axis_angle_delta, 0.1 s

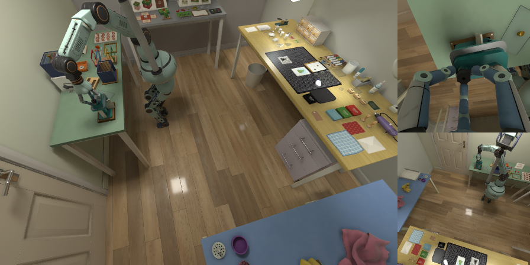R 282 522 997, 1 0 -100, -60 -80 -1, 36, tips 0 -26 146, 23 13 146, -22 13 146. Base. Camera -240 1318 1760, -10 -50 -86, -98 18 1

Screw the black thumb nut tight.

rotation: 0.00 0.00 -1.00 0.5; gripper: 3.1; thumb: 0.0 0.4 0.0; index: -0.3 -0.2 0.0; middle: 0.4 -0.2 0.0
base: 0.0 0.0 0.0
